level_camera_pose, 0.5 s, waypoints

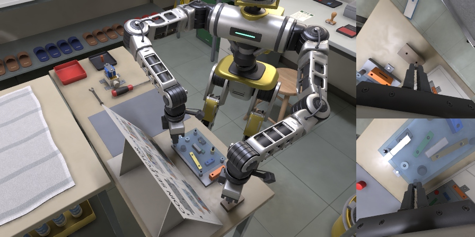R -11 752 611, -1 100 1, 17 1 -98, 8. L 160 748 382, 0 100 0, -39 0 -92, 7. Base. Camera 803, 0 73 69, 100 0 0
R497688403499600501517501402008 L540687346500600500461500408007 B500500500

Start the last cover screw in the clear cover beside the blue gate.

R497688403499600500517500402000 L539680367500600500470500405000
